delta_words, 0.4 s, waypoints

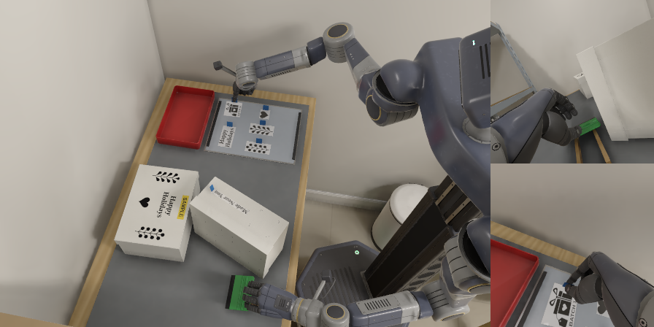R -30 1139 1038, -29 95 -9, 29 18 94, 0, tips 15 40 124, 17 51 125, 7 44 67, -10 40 60, -21 41 54. L 36 1128 320, -48 80 37, 82 56 -14, 20, tips 15 -29 125, 21 -64 126, 4 -65 125, -12 -65 122, -28 -67 109. Base. Camera 1209, 1 84 55, 100 -1 0

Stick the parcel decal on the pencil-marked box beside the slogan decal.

R right 10 up 40 near 90 ccw 10t500506498i501493497m500501497r500501498l500501499 L right 0 tipaway 0t500500500i500499500m500500500r500500500l500500500 B500500500
